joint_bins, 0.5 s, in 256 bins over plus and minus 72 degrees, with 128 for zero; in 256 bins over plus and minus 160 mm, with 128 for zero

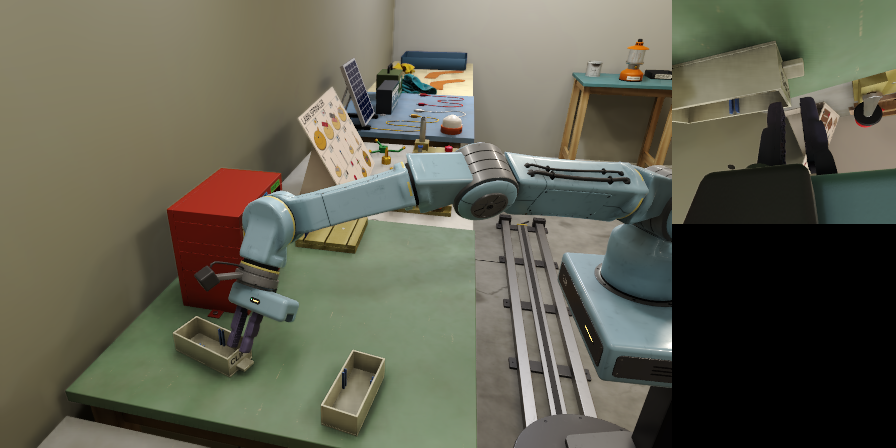R joints -28 73 -27 36 42 69 91, 775 351 52, 22 53 -82, -93 38 0, 14. Torso joints 504. Base. Camera 522 917 552, 15 -88 -45, -99 -16 -1

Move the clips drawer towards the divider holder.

128 129 129 130 130 125 127 4 128 128 128 128
